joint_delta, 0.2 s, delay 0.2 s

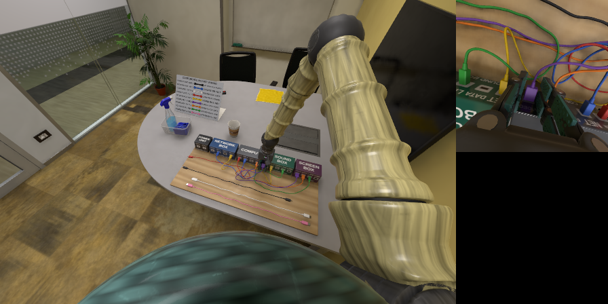R joints 113 13 2 100 -30 -14 47, 698 -314 65, 0 0 -100, 49 87 0, 28. Torso joints 793. Camera 128 -12 889, 65 -10 -75, -15 -99 0

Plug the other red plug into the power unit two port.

R535487509525492486480500
